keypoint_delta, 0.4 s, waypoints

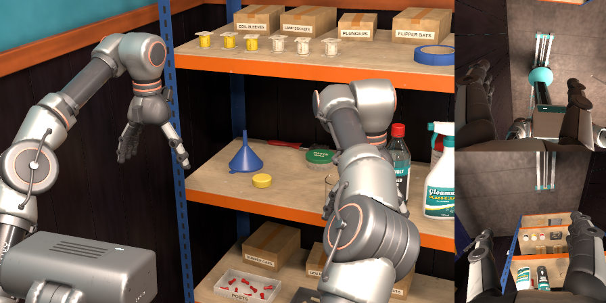R 243 592 1044, 0 100 0, -89 0 45, 126, tips 0 -75 145, 23 74 147, 0 74 147, -23 74 147. L -183 526 1217, 0 100 0, 89 0 -45, 126, tips 0 76 145, 23 -74 147, 0 -74 147, -23 -74 147. Base. Camera 839, -2 39 92, 100 5 0

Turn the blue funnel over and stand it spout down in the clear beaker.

R500572500 L500572500500500500500500500
